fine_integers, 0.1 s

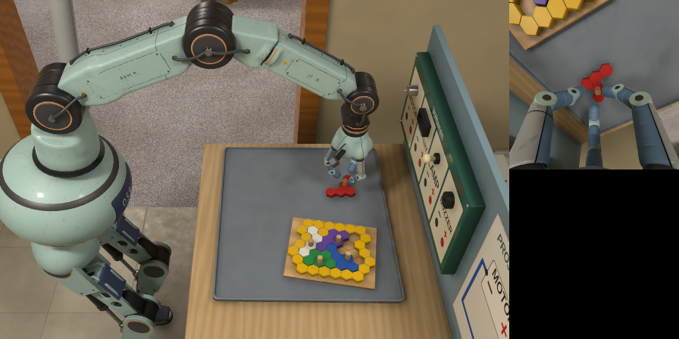R 631 48 894, 0 0 -100, -49 87 0, 29, tips 0 -23 147, 20 11 147, -19 11 146. Base. Camera 484 -912 1898, -6 69 -72, 100 8 -1
63148,4845,89414,-7957,30375,39,2877,0,-2257,14667,1952,1094,14660,-1914,1126,14627,0,0,0

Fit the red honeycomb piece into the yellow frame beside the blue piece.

63163,6415,88271,-8003,30306,17,2854,0,-2214,14687,1968,1093,14656,-1920,1137,14622,0,-3,-1
